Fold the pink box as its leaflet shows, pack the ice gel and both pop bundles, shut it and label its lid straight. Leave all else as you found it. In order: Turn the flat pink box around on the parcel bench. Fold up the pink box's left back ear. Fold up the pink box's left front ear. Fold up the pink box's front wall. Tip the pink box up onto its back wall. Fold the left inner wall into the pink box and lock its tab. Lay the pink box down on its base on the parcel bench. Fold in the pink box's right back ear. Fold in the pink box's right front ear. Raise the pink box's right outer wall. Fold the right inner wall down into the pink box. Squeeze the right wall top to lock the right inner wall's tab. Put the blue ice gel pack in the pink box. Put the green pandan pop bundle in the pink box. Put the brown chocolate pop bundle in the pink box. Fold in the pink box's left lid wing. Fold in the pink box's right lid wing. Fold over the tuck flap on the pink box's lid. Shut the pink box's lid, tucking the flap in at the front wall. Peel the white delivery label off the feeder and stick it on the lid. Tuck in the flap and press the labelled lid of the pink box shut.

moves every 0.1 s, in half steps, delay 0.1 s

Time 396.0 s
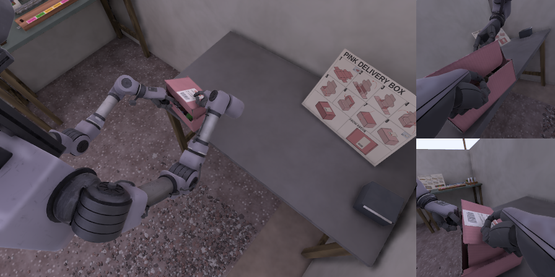C562 R477720407435576498495498600000t533578595i526610622m505540564r489538558l473536554e466697317 L437737417525594479406520473000t533422595i527387620m505460564r489463559l473464555e355704360

Li500501500
Li500501500
Li500501501
Ri500498501 Li500499500
Li500499500
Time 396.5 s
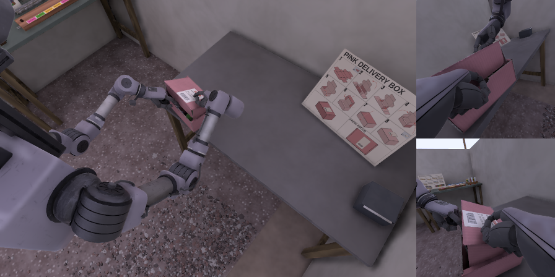C562 R476720406435576498495498600000t533578595i526609622m505540564r489538558l473536554e466697317 L437737418526594479406520473000t533422595i526391621m505460564r489463559l473464555e355704360

hold
Ri500499500
R499504498 L498496496500500496500
R498506496 L497490495502502490500i500498500
R497506495 L495486496501502486500i500497499
R497508495i500498501 L497484499500502484500i501495498
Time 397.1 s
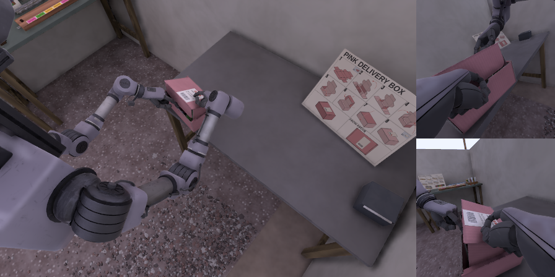C562 R477720406435576499495497600000t533578595i527612621m505540564r489538558l473536554e466697316 L437735417530593480407525474000t533422595i526394623m505460564r489463559l473464555e353705359

R495512496 L497482499500502484500i501495498
R493514495 L496482497501502486500i501493498
Ri499494503 Li501490497
Ri499493503 Li501490497
Ri499492503 Li501487496
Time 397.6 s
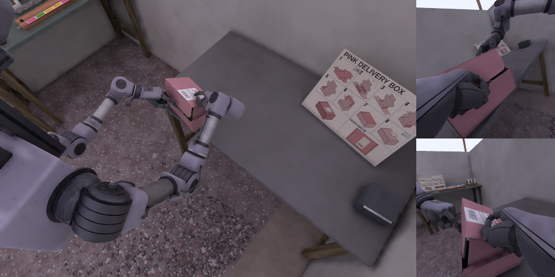C562 R477720406435576501496495600000t533579594i527614620m505540564r489538558l473536554e466698315 L436733416537590479408532476000t533422595i525400625m505460564r489463559l473464555e351706359

Ri499491503 Li501486495
R492514498 L500494504499498498500i502484495
R497506499t499499502i499490504 L503496505493498504500i502483494
R501500502i499490504 L508496507488498511500i502483493
R503496505i499489504 L511492508481498519500i502484493
R505494504i499490503 L512486505476496527500i502486493
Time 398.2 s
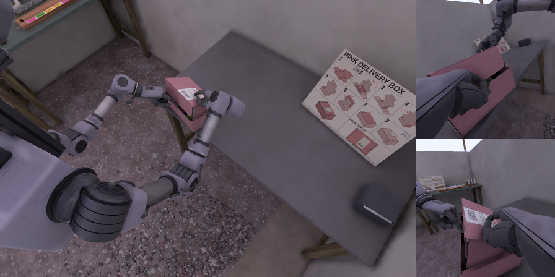C562 R478719407435576500496496600000t532578595i526611621m505540564r489538558l473536554e467697317 L437733417529591472406522473000t533422595i527389622m505460564r489463559l473464555e354704362

Rt501500499 L509482504475496529500i502486492
R502500499 L509480504474496532500i501492495
L505480502474496532500i501493495
L505478502474496532500i501496496
Ri499495502 L505480502474498532500i501494495
